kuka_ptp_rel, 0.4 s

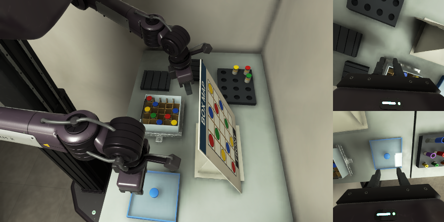R joints -34 -1 1 122 -2 -88 0, 276 -228 142, -1 0 -100, -1 -100 0, 46. L joints -13 15 -27 102 2 -76 43, 377 131 95, 19 4 -98, 24 -97 1, 25. Torso joints 945. Base. Camera 392 -420 708, -11 58 -80, 99 11 -5

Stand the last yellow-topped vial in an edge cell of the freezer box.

L: PTP_REL {A1 5.78, A2 -5.92, A3 13.96, A4 -8.07, A5 0.13, A6 -1.58, A7 0.25}
L: GRIP(32.5)
